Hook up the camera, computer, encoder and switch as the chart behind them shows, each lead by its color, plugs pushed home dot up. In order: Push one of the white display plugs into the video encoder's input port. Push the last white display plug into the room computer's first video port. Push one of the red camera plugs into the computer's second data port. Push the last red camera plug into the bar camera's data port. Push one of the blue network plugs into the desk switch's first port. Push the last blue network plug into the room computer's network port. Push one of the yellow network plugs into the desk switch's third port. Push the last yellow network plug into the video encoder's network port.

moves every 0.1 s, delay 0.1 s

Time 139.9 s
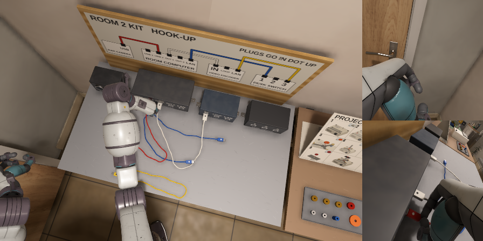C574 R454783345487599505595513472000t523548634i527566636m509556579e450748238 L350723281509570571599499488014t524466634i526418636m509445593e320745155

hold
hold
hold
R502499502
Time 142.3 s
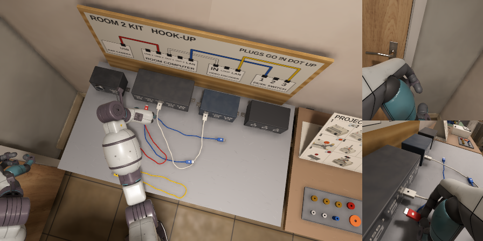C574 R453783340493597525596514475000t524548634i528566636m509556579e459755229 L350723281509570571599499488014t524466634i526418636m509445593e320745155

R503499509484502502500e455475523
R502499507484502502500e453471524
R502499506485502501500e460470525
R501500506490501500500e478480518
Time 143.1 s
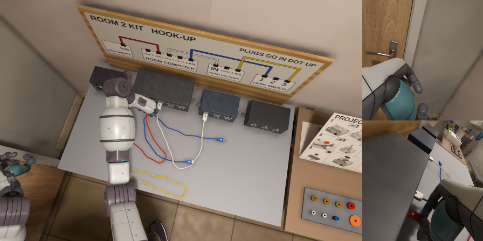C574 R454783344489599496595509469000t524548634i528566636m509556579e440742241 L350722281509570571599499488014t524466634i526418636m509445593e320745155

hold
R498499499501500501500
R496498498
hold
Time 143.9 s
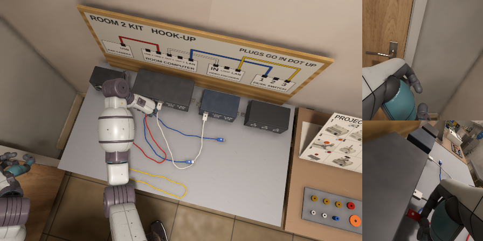C574 R453782344488599497594510469000t524548634i528566636m509556579e439742240 L350723281509570571599499488014t524466634i526418636m509445593e320745155

hold
R501500502
R502500503
R502500504
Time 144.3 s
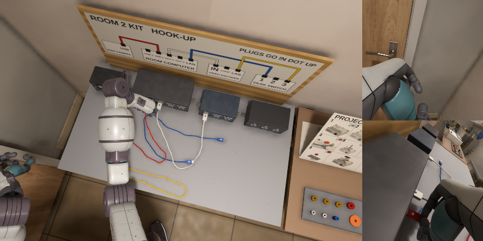C574 R453782344488599497594510469000t524548634i528566636m509556579e439742241 L350723281509570571599499488014t524466634i526418636m509445593e320745155

R501500504
R501499505
R501499505e505498505
R501500504e506499504
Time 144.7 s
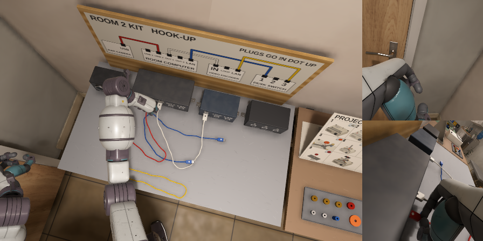C574 R453782346488599496594510469000t524548634i527566636m509556579e440741242 L350722281509570571599499488014t524466634i526418636m509445593e320744155

hold
hold
R501500503
hold
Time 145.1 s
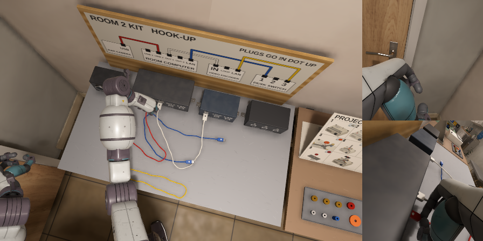C574 R453782346488599496594510469000t524548634i527566636m509556579e441741243 L350722281509570571599499488014t524466634i526418636m509445593e320744155

R502500505
R502500506500499500500
R503500507
R503500508e506499507
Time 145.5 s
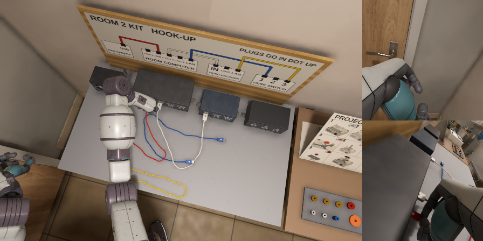C574 R454782347488599496595510470000t523548634i527566636m509556579e441741243 L350722281509570571599499488014t524466634i526418636m509445593e320744155

R502500507e506499507
R502500507e505498506
hold
R502501507
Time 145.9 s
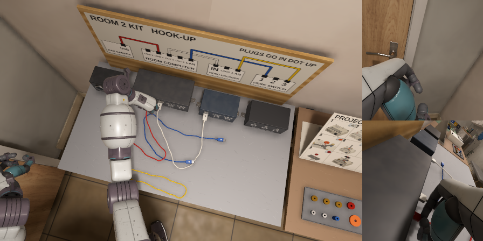C574 R454782347488599496595510469000t523548634i527567637m509556579e443741244 L350722281509570571599499488014t524466634i526418636m509445593e320744155

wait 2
R502501505
R502501503
R501501502
R501501500
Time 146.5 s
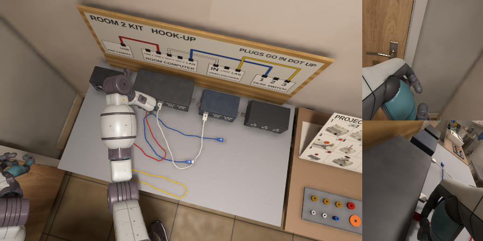C574 R454782347488599497595510470000t523548634i527566637m509556579e443741244 L350722281509570571599499488014t524466634i526418636m509445593e320744155

Re496499500
hold
hold
hold
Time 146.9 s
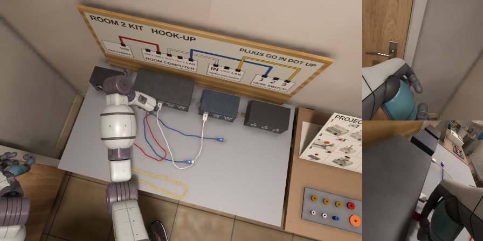C574 R454782347488599496595510470000t523548634i527566637m509556579e442741243 L350723281509570571599499488014t524466634i526418636m509445593e320744155

Rt503513492i503487491m500500501
Rt502505495i501495495m500499506
Rt501496499i500505498m500500507
Rt501493500i499509499m500499511
Rt501493500i499510500
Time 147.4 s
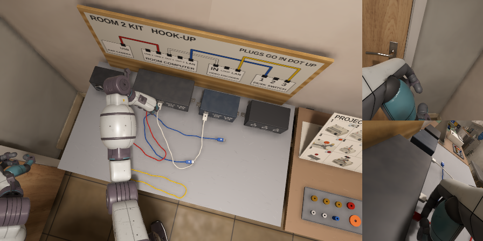C574 R454782347488599496595510470000t524547633i528567635m509555584e442741243 L350723281509570571599499488014t524466634i526418636m509445593e320744155

R500500500t500494500m500499505
Rt500498500i500502501m500500502
Ri500499500m500500502
R499496498t500501500i500499500
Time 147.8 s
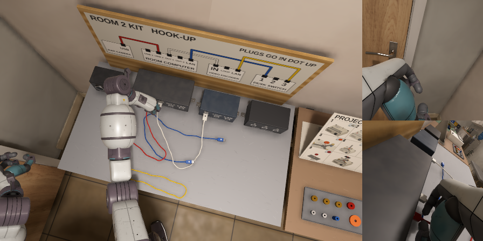C574 R454782347488599496595510470005t524540633i527577635m509554591e442741243 L350723281509570571599499488014t524466634i526418636m509445593e320744155

R499490496t500501500e490497497
R498484492500498500500t500498500i499503500e484498492
R496481487500495499500e483501486
R493483481500491499500
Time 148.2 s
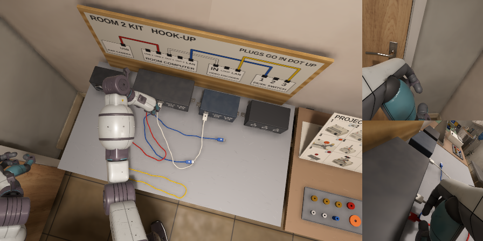C574 R453777345488599496595510472006t524540633i526577635m509554593e437741240 L350722281509570571599499488014t524466634i526418636m509445593e320744155

R491485477501487498500
R490489474502484498500e508522468
R489493473502482498500e517525467
R489494473501482499500e521524468
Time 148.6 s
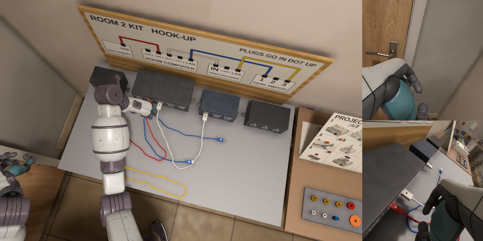C574 R450772335491600497599508491008t524538633i526579635m509554593e439749227 L350723281509570571599499488014t524466634i526418636m509445593e320745155

R488495473501482499500e524522469
R488499473502482499500e529522470
R489503473502481499500e533521470
R490506473502481500500e539520472
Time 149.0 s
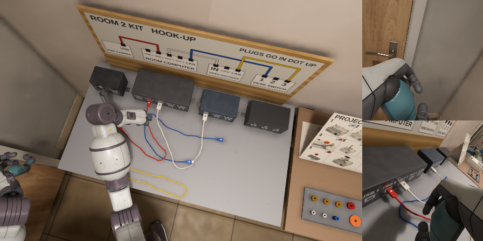C574 R446770324494600499598506518008t524538633i526579635m509554593e451758214 L350723281509570571599499488014t524466634i526418636m509445593e320744155

R489508473502482500500e546518477
R489510473502482500500e551515480
R490510474502482500500e545512478
R491508477501484501500e536508480
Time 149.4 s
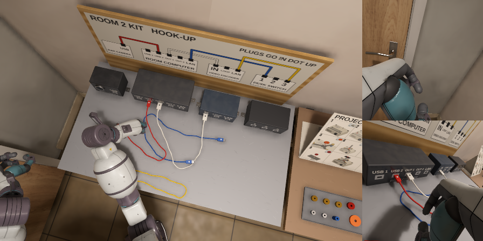C574 R441773312496600501590503544008t524538633i526579635m509554593e470765204 L350722281509570571599499488014t524466634i526418636m509445593e320744155

R492507481501487501500e528505485
R495504488501492501500e518503491
hold
R500501499499499501500
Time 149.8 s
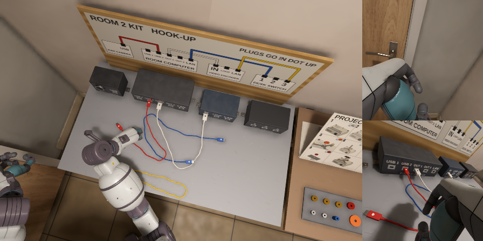C574 R439775305495600503582502558008t524538633i526579635m509554593e478767200 L350723281509570571599499488014t524466634i526418636m509445593e320745155

hold
hold
R496504505500500500500
R491507511500499499500
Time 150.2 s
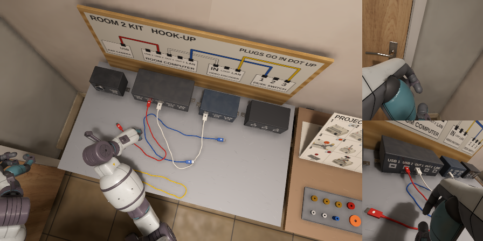C574 R439775305494600502581503558008t524538633i526579635m509554593e478767200 L350723281509570571599499488014t524466634i526418636m509445593e320744155

R485511516500498499500
R481514520500497499500
R480517521500497499500
R480516522501497500500
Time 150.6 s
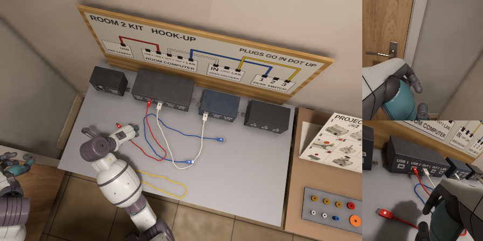C574 R433780311496600501580503560008t524538633i526579635m509554593e474766204 L350723281509570571599499488014t524466634i526418636m509445593e320745155

R483516518501497500500e494496512
R487515514
R492515509501499500500
R495515505
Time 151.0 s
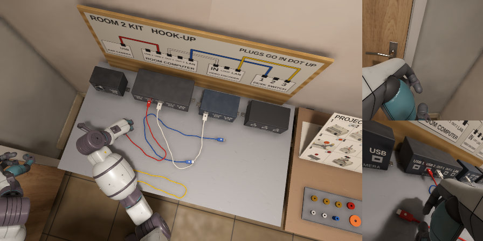C574 R426787319497600502578502563008t524538633i526579635m509554593e471764209 L350722281509570571599499488014t524466634i526418636m509445593e320744155

R497512503
R499508502
R500505501
hold
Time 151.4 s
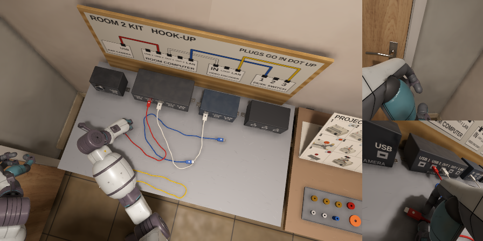C574 R424791321496600502577501563008t524539633i526578635m509554593e470764209 L350722281509570571599499488014t524466634i526418636m509445593e320744155

Ri500500501
hold
Rt500502501i500499501
Rt500505501i500496501
R499503500499499500500
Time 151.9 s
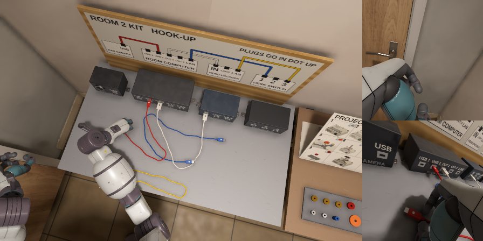C574 R425791321496600503578501563005t524540633i526577635m509554593e470764209 L350723281509570571599499488014t524466634i526418636m509445593e320744155

Ri500496501
R500503500t500502500i500496501
Rt500502500i500496501
Rt500503500i500496501
Rt500503500i500496501
